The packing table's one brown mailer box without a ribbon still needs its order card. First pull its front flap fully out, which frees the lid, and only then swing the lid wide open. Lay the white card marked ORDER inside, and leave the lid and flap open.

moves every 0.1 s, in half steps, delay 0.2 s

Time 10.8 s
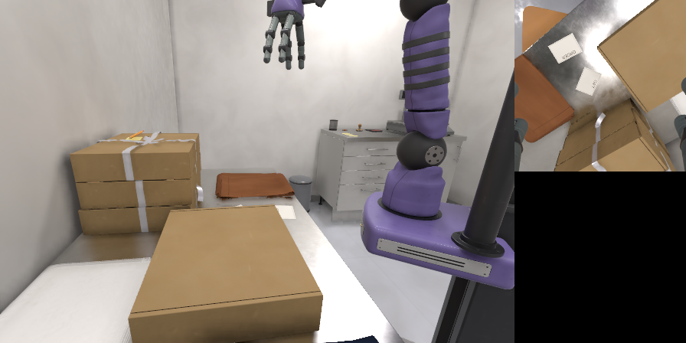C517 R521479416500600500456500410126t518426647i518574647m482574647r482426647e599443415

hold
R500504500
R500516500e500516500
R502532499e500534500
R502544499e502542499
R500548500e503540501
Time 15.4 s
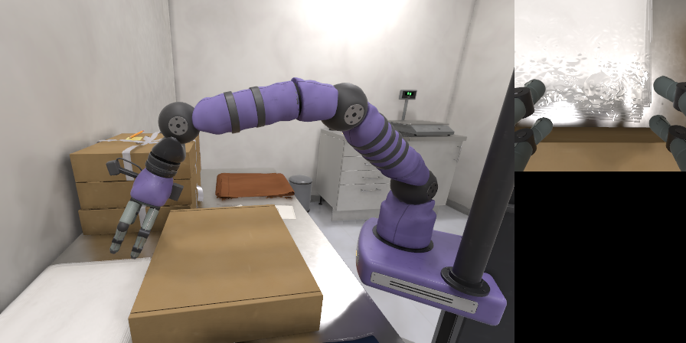C517 R440570360456590493482499598087t518448646i518551647m482551647r482449647e548505384

R500500500500500500500
hold
R500500500
R500508500
R502516499
R502530499
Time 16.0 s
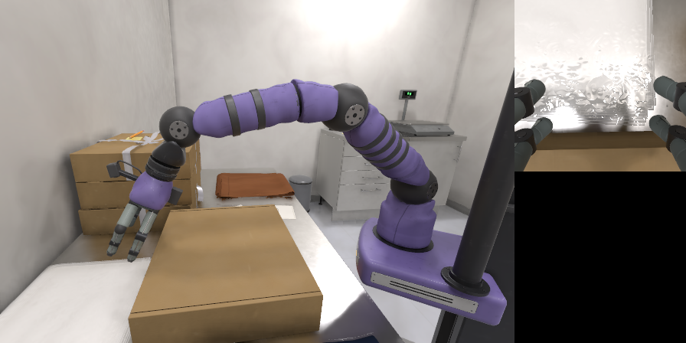C517 R440570360455589492483500599087t518448646i518551647m482551647r482449647e548505383

R503538501
R507534503
R514522503
R528510507
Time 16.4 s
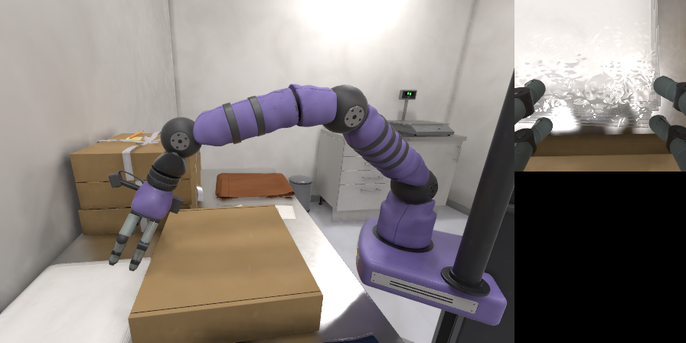C517 R440577360455589492483500599087t518448646i518551647m482551647r482449647e548506382

R542502512
R556498515
R561498514
R562500516m500500499r500500499
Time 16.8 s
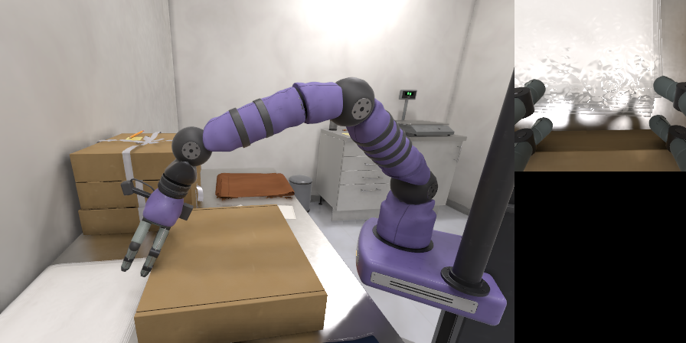C517 R446580361455589492483500599087t518448646i518551647m482551647r482449647e552501383

R563500518
R564500517
R563498518
R562498516
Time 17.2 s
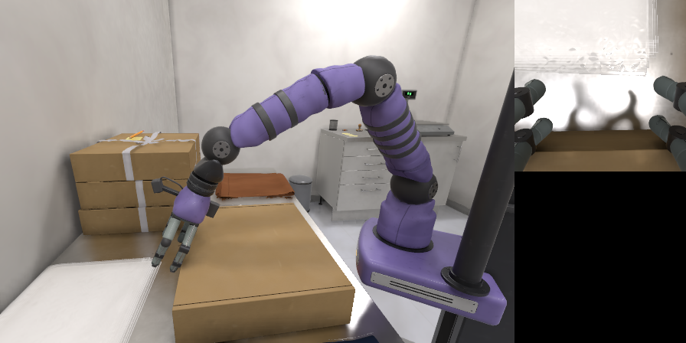C517 R459580365455589492483500599087t518449646i518551647m482551646r482449646e562491385

R562500516
R558500514
R551500514
R537500510m500501501r500500501
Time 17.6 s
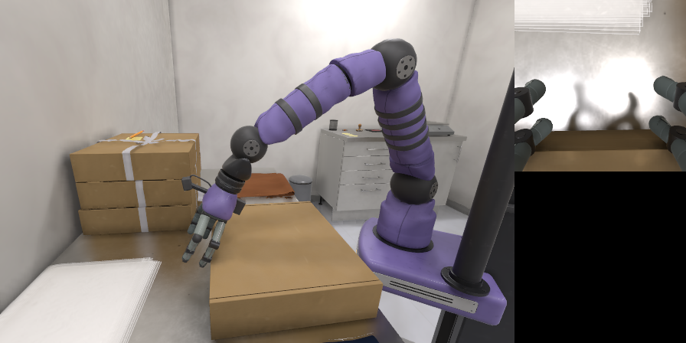C517 R473580368455589492483500599086t518449646i518551647m482551646r482449646e572483388

R523498507
R504488502
R494476499
R501462502499500498500m500499500
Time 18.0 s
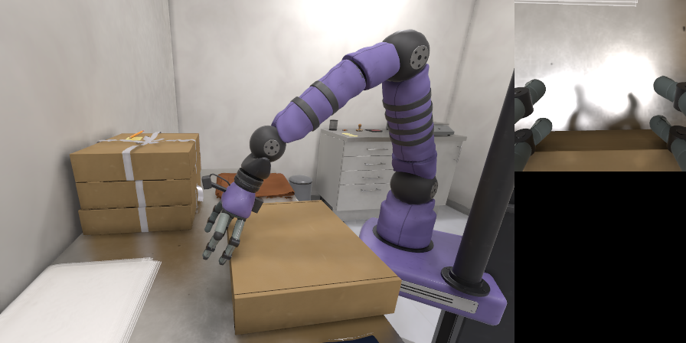C517 R481580370455589492483500599086t518449646i518551647m482551647r482449646e578479390

R518450506498500497500
R542454514497500495500
R564466524494500490500
R581474540490500483500
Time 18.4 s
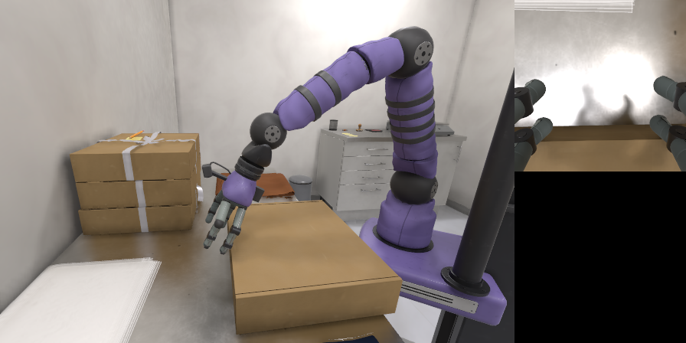C517 R481573371456589492483501599086t518449646i518551647m482552647r482449647e582477392

R591478549484502477500
R597480555480502475500
R596480561476502472500
R595482564473504472500
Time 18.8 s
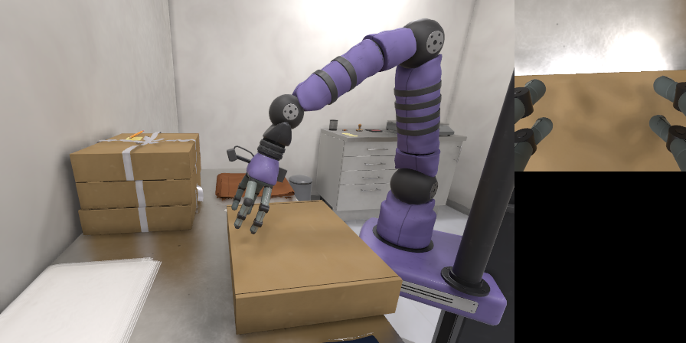C517 R497566377464592486484509598086t518449646i518551647m482551647r482449647e594470403

R595486566472506473500
R594488569470508474500
R594490569468510475500
R595494571466512479500
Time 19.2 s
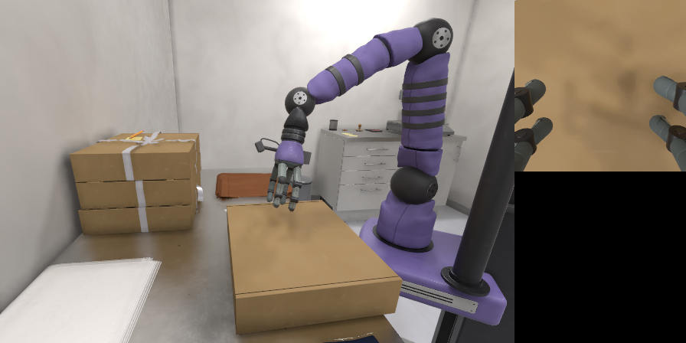C517 R521562392484593467492532594086t518449646i518551647m482551647r482449647e606467415

R594498573463512483500
R593504575462514488500
R593510575458516493500
R593518572454516498500
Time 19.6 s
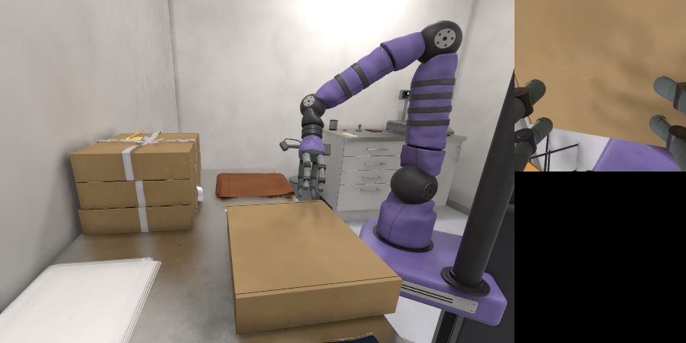C517 R542560407493583445506556583086t518449646i518551647m482551647r482449647e616467421

R586526567452516502500e385510507
R568532554455516507500e328530521
R553536545460514508500
R543544535460512508500
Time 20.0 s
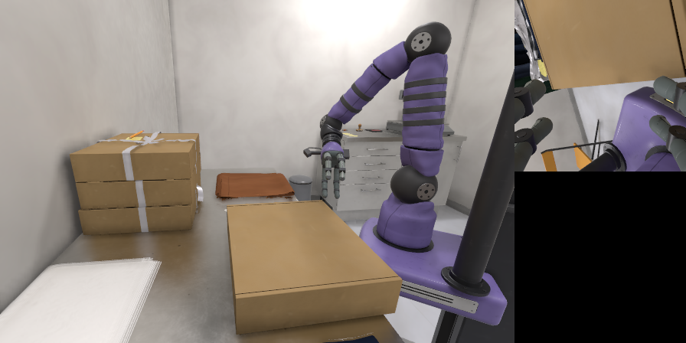C517 R562563421486559421515580558087t518449646i518551647m482551647r482449647e606468423

R532558525459512509500e361604637
R518570515459512509500e405618655
R503578501461508510500e434630644
R488578488466506509500e458620619
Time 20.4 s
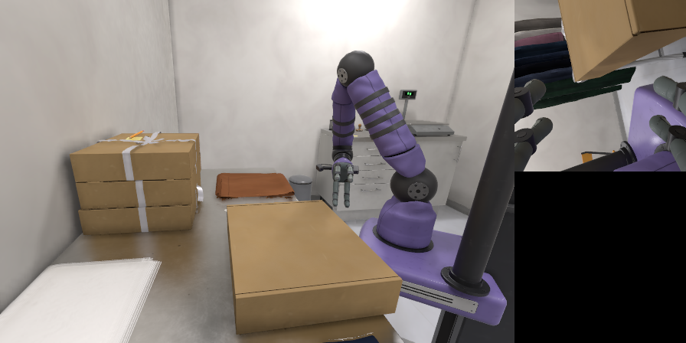C517 R571572428473531409513595528087t518449646i518551647m482551647r482449647e570484443

R483558484478504506500e478586575
R488536488490502504500
R494516494497500499500
R499504498
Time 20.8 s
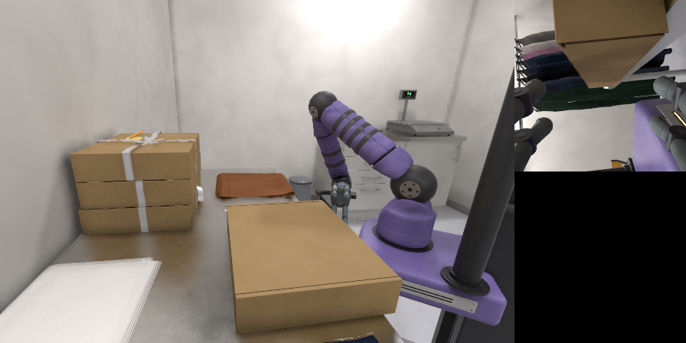C517 R570587427467505406507600502087t518449646i518551647m482551647r482449647e559509468

hold
hold
R493500500e504494500
R483500496e509490499
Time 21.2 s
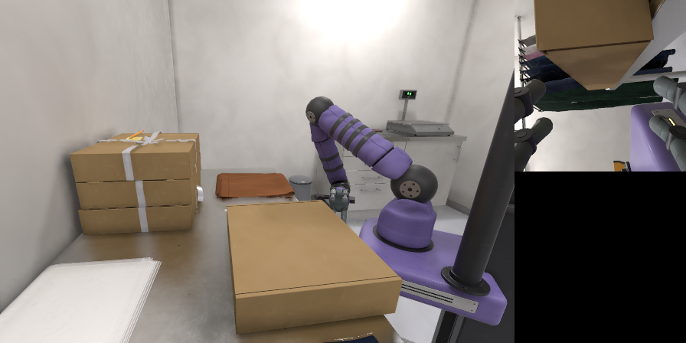C517 R569589426467503406507600501087t518449646i518551647m482551647r482449647e558512470

R475500494e511486498
R472498493e506492494
R475500494
R481500495
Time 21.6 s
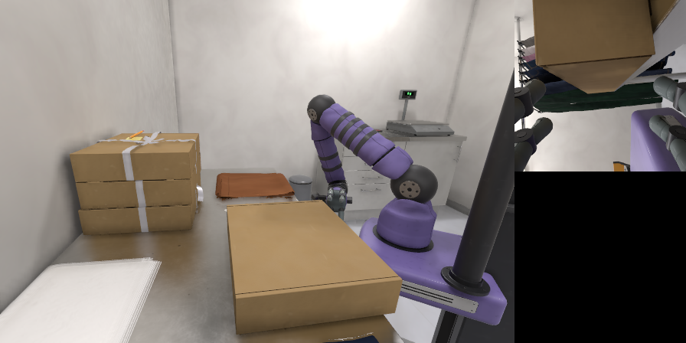C517 R567589425467503406507600501087t518449646i518551647m482551647r482449647e560510469

R490500499
hold
R500498500
Rt500503501i500498500m500498500r500502500
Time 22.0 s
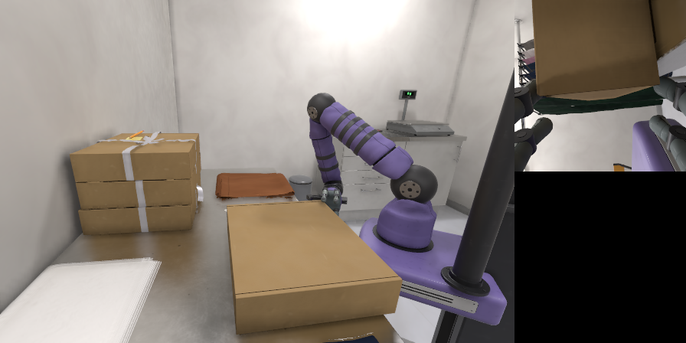C517 R562589424467503406507600501087t518449646i518551647m482551647r482449647e559509468

Rt500505501i500496500m500496500r500504500
Rt500505500
Ri500496500m500496500r500504500
Ri500496500m500496500r500504500
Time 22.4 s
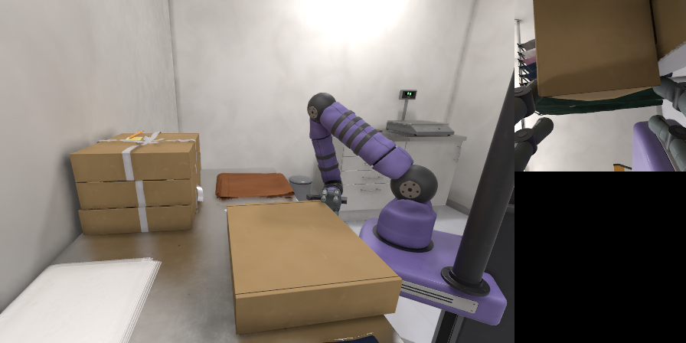C517 R562589424467503406507600501083t518451647i518550647m482550647r482450647e559509467

Rt500501500i500496500m500496500r500504500
Rt500502500i500496500m500496500r500504500
R500500500i500495500m500496500r500504500
Rt500507500i500487499m500488499r500512499
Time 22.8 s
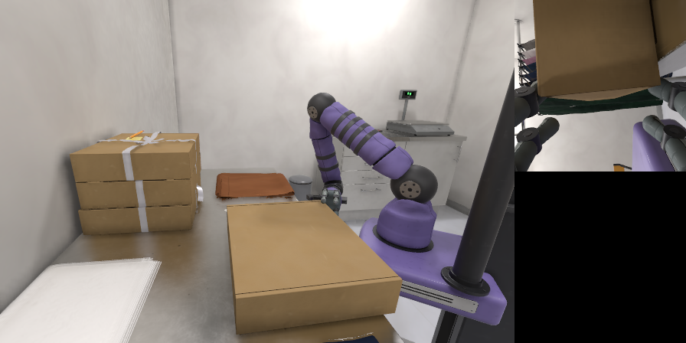C517 R562589424467503406507600501077t518454647i518546647m482545647r482455647e559509467

Rt500513499i500479497m500481497r500519497
Rt500514499i500479497m500483497r500517497
R503498501500500493500t500516498i500478497m500487498r500513498
R506496501502500485500t500512499i500483498m500499500r500501500
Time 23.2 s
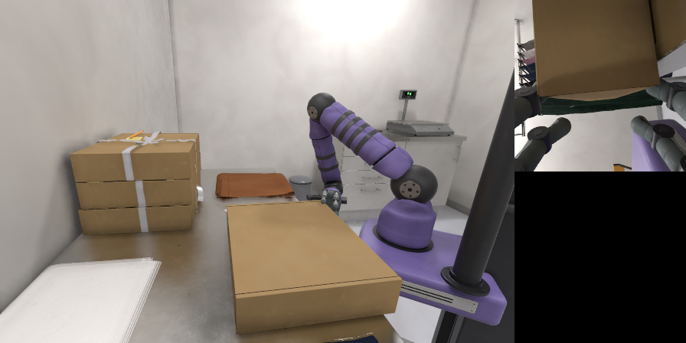C517 R561589424467503406507600501074t518455647i518544647m482534646r482466646e559509468

R507492500505500478500t500510499i500487499m500505501r500495501
R507490500505500474500t500508500i500489500m500509502r500491502
R507490500506500471500t500507500i500490500m500509502r500491502
R507490500506500468500t500506500i500491500m500507501r500493501
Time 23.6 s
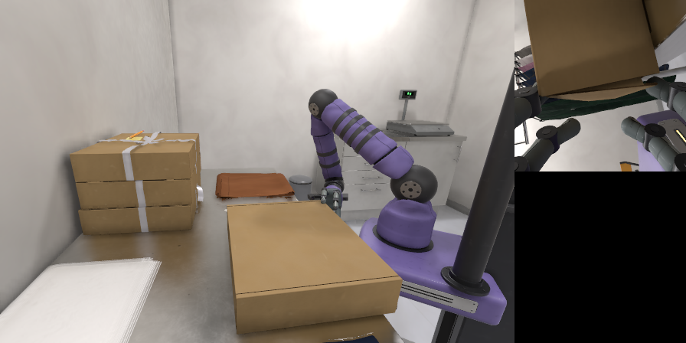C517 R563588425468510406520598503074t518455646i518545647m482527645r482473645e559506465

R507488500506500468500t500505500i500491499m500505500r500495500
R506488501504500469500i500492499m500504500r500496500
R506488501504500469500t500504500r500497500
R504488500506500471500i500492500m500502500
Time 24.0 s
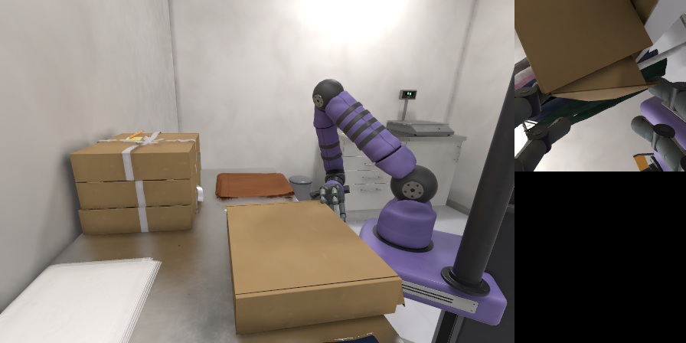C517 R564586425471521407542590507076t518454647i518547647m482535646r482465646e560498457

R504490500504500476500i500491500
R503492501502500480500t501508500i500486500m500496500r500504500
R501496502502498487500t501512499i500481499m500492499r500508499
R500498500t500513499i500480498m500490499r500509499
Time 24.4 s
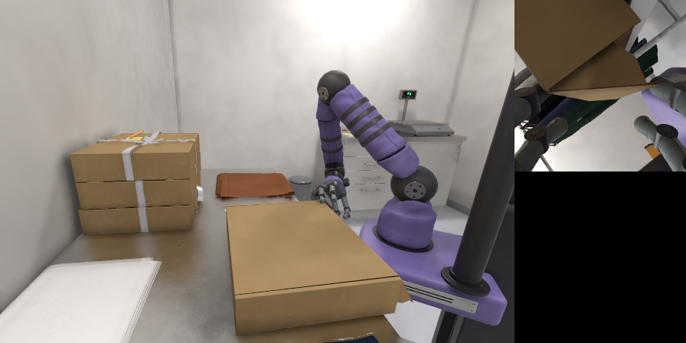C517 R565584425476529407559580510078t518454647i518547647m482537646r482463646e562493450

R500500500500500500500t500511499i500483498m500495499r500505499
Rt500509499i500486499m500501500r500499500
Rt500506500i500490500
R502502499500500507500t500502500i500497500m500501500r500499500
